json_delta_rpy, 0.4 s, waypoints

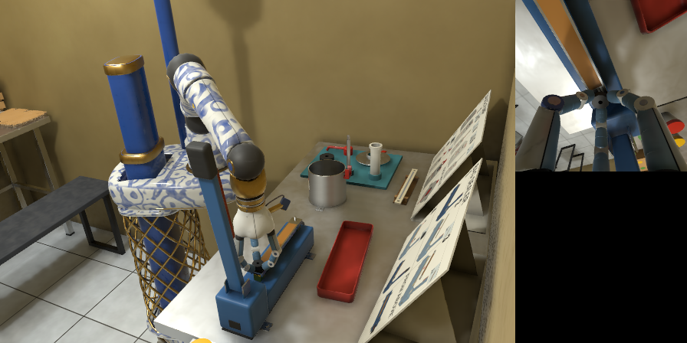R 299 -510 906, 0 -1 -100, 28 -96 1, 21, tips 0 -20 146, 15 10 146, -16 10 146. Base. Camera 476 -1286 1533, -17 88 -45, 98 15 -10

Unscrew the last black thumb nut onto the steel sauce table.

{"arm": {"position": {"x": -0.4, "y": 0.4, "z": 0.8}, "rotation": {"roll": -0.1, "pitch": 0.1, "yaw": 52.2}, "grip": 0.05, "thumb": {"thumb_x": 0.0, "thumb_y": 10.4, "thumb_z": -4.5}, "index": {"index_x": -12.8, "index_y": -11.1, "index_z": -7.9}, "middle": {"middle_x": 14.9, "middle_y": -9.6, "middle_z": -8.1}}, "base": {"forward": 0.2, "left": 0.0, "turn_left": 0.0}}
